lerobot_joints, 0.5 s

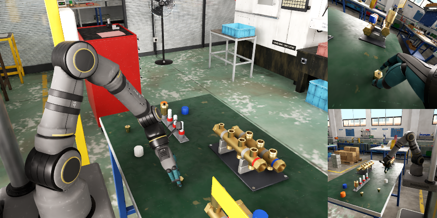R joints -44 22 -21 126 -41 56 170, 397 9 30, 35 -13 -93, -33 -95 1, 22, tips 13 15 105, 13 64 105, 5 37 63. Torso joints 534. Base. Camera 124 -589 620, 32 83 -46, 92 -38 -4
{"j1.pos": -44.5, "j2.pos": 21.9, "j3.pos": -21.0, "j4.pos": 125.5, "j5.pos": -40.6, "j6.pos": 55.7, "j7.pos": 170.2, "grip.pos": 28, "thumb_x.pos": 12.6, "thumb_y.pos": 15.2, "thumb_z.pos": 104.8, "index_x.pos": 12.8, "index_y.pos": 63.6, "index_z.pos": 105.4, "middle_x.pos": 4.9, "middle_y.pos": 36.9, "middle_z.pos": 62.6, "t1.pos": 533.8, "forward.pos": 0.0, "left.pos": 0.0, "turn_left.pos": 0.0}

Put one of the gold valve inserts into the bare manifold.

{"j1.pos": -44.3, "j2.pos": 22.6, "j3.pos": -21.0, "j4.pos": 125.0, "j5.pos": -40.4, "j6.pos": 55.6, "j7.pos": 170.3, "grip.pos": 16, "thumb_x.pos": 12.6, "thumb_y.pos": 22.2, "thumb_z.pos": 104.8, "index_x.pos": 12.8, "index_y.pos": 58.6, "index_z.pos": 105.4, "middle_x.pos": 4.9, "middle_y.pos": 36.9, "middle_z.pos": 62.2, "t1.pos": 533.8, "forward.pos": 0.1, "left.pos": -0.2, "turn_left.pos": 0.0}
